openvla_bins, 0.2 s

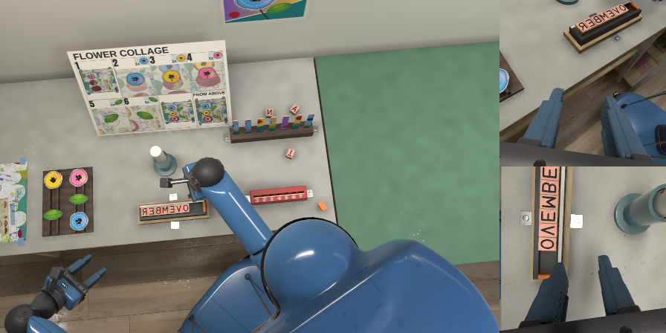R -164 57 1297, -30 18 94, -32 -94 8, 36. L -417 268 1240, 46 -39 80, 77 61 -15, 44. Base. Camera 1383, 0 -24 -97

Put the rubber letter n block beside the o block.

139 84 119 157 131 76 97 128 128 128 128 128 128 119 128 128 128
